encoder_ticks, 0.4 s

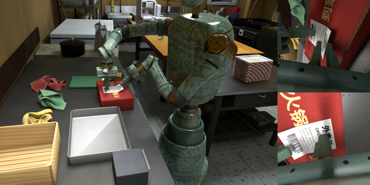R joints 90 20 -96 81 114 -96 7, 518 -75 87, 1 -1 -100, 99 -11 1, 0. L joints 42 0 -75 109 27 -123 19, 430 -65 99, 80 -9 -60, -60 6 -80, 12. Torso joints 336. Base. Camera 788 1012 637, -35 -82 -46, -93 37 4
3077,2278,953,2973,3349,952,2128,0,2523,2048,1200,3287,2351,650,2262,12,336,0,0,2048

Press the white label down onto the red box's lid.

3077,2276,952,2970,3351,951,2128,0,2450,2019,1287,3346,2442,528,2230,12,336,0,0,2048
